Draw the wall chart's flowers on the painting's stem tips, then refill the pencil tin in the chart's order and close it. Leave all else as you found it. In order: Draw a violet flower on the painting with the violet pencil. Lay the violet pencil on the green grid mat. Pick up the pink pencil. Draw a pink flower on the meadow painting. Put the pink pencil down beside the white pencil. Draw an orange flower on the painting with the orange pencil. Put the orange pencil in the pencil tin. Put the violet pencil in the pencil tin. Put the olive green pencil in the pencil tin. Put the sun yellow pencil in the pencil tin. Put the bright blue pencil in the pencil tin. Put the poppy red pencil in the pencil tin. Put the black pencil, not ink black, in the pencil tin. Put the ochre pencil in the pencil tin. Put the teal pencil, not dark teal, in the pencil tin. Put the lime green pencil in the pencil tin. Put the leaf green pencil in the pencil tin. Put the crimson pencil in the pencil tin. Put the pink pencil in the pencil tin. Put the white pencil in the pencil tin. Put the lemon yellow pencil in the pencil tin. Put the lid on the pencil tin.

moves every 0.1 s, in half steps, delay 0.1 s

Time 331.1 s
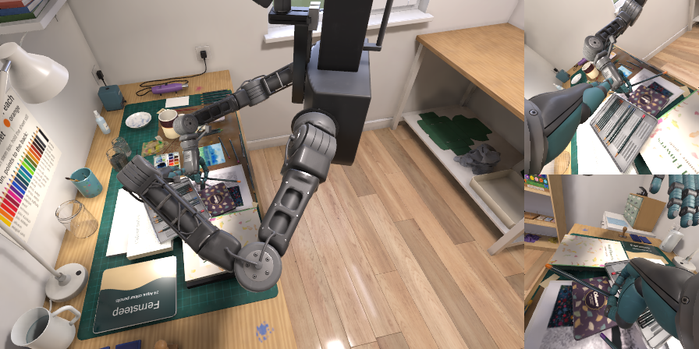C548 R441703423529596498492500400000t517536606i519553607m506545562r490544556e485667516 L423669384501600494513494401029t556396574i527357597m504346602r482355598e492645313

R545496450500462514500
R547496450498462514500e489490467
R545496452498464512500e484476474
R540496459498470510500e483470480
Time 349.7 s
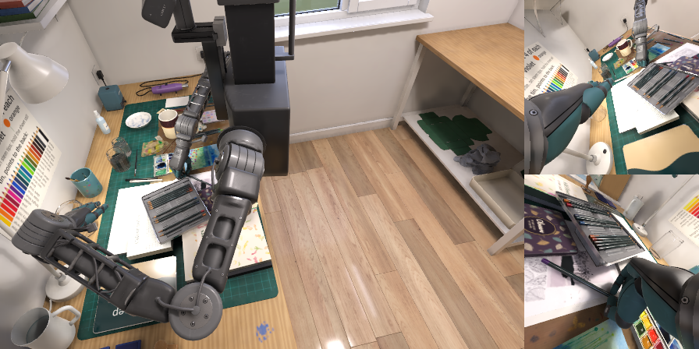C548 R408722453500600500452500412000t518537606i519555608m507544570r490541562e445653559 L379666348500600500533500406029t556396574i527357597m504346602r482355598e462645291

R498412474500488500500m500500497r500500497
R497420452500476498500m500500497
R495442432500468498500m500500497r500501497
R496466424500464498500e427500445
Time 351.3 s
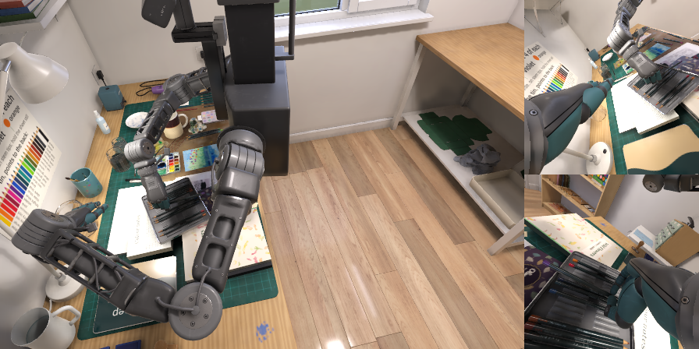C548 R406706396503600502542500409000t518537606i519555608m507545563r490543556e407655502 L379666348500600500533500406029t556396574i527357597m504346602r482355598e462645291

R500514462500482500500
R501516480500490500500
R501510492
R500504498
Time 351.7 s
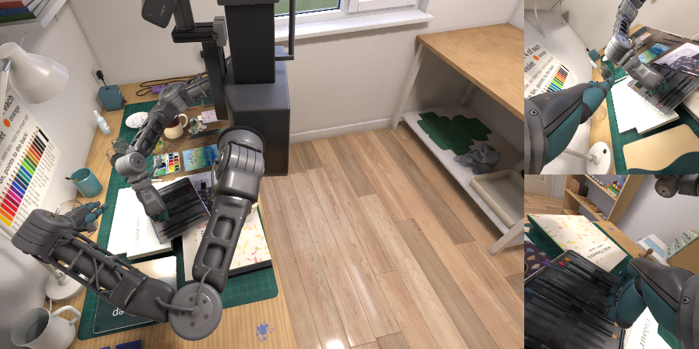C548 R406709389503600503553501415000t518537606i519555608m507545563r490543556e407656494 L379666348500600500533500406029t556396574i527357597m504346602r482355598e462645291

hold
hold
hold
R498504500
R498508498
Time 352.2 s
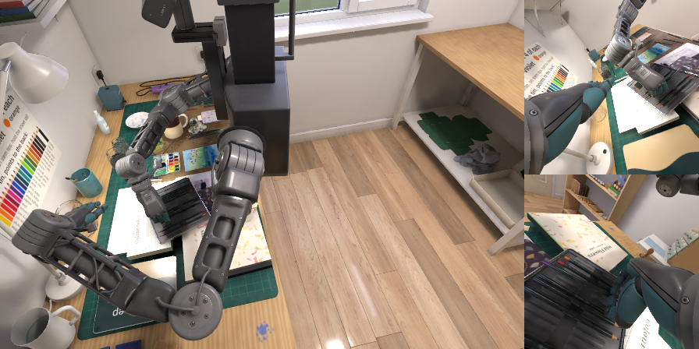C548 R406709389503600503553501415000t518537606i519555608m507545563r490543556e407657494 L379666348500600500533500406029t556396574i527357597m504346602r482355598e462645291

R498510498500498498500
R498510498
R498510500
R498508500
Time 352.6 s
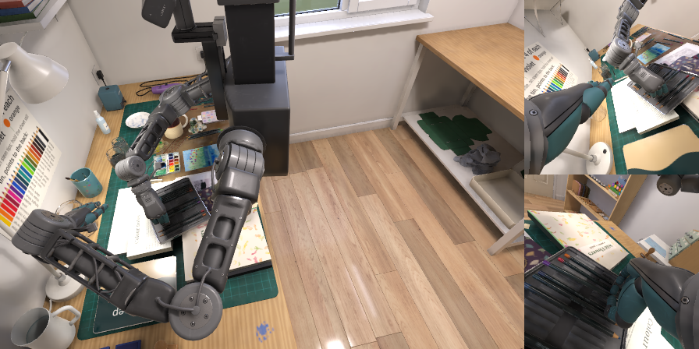C548 R405712388504600502553500415000t518537606i519555608m507545563r490543556e408658493 L379666348500600500533500406029t556396574i527357597m504346602r482355598e462645291

R498508500
R500508498
R500508500
R500508500
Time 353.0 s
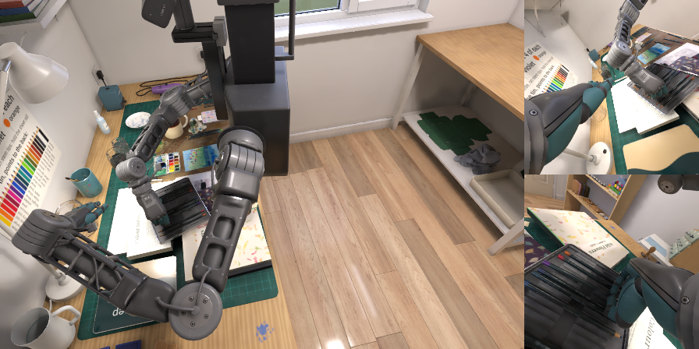C548 R405713388504600502553500415000t518537606i519555608m507545563r490543556e408659493 L379666348500600500533500406029t556396574i527357597m504346602r482355598e462645291

R500508500
R502508500
R502508500
R500508500
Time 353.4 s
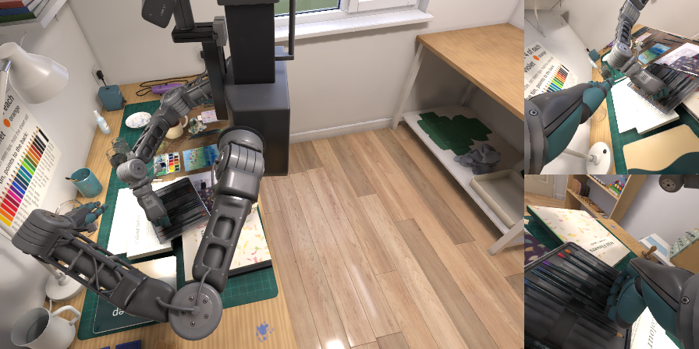C548 R405715388504600502553500415000t518537606i519555608m507545563r490543556e408659493 L379666348500600500533500406029t556396574i527357597m504346602r482355598e462645291

R500508500
R500508500
R500500500
hold
